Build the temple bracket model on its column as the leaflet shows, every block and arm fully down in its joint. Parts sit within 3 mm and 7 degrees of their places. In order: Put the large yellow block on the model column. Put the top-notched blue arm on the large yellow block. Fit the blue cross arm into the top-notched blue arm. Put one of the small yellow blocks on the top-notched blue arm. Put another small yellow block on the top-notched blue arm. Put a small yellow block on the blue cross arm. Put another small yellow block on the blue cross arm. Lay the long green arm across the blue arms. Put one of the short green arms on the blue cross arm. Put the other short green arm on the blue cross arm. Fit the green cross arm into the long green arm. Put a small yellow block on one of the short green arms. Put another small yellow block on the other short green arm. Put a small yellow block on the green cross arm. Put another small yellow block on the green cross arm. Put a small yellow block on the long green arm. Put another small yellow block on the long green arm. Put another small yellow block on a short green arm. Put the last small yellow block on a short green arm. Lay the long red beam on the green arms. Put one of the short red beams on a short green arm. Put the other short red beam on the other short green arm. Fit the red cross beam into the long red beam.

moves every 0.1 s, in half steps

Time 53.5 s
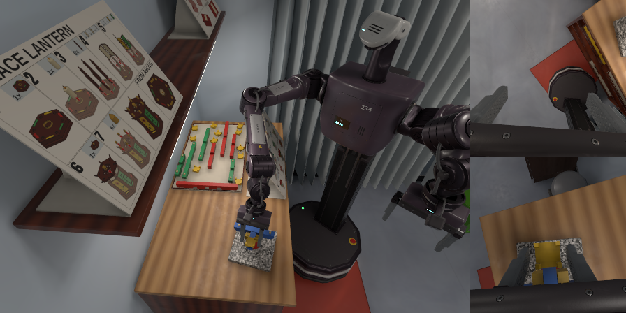C544 R507712363488591460404499527051e512630458 L604646336500600499428501570110e669578370

hold
hold
hold
R497488495
R496472499500502500497
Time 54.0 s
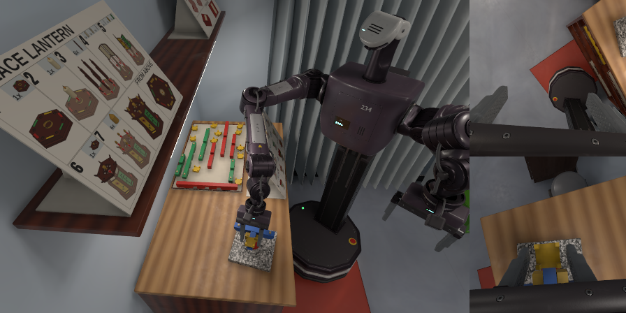C544 R506710363488591460404499527051e512630458 L604646336500600499428501570110e669578370

R491468510501506498500
R481474525499512496500
R464490553500522494500
R451508579501530492500
R446518590499532489500
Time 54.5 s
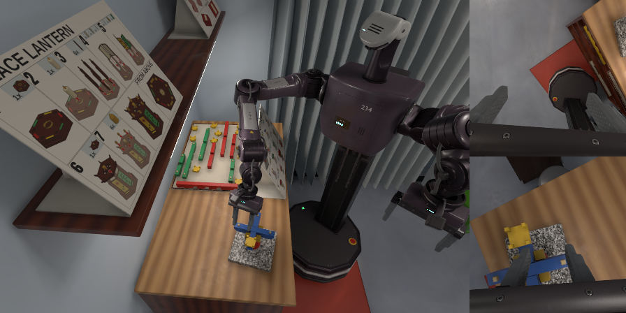C544 R498706378486592462411505545048e506628470 L604646336500600499428501570110e669578370

R446522590499532489500
R446524590501534490500
R447526590503534490500e484500600
R447528590506534489500
R446528588504534489497
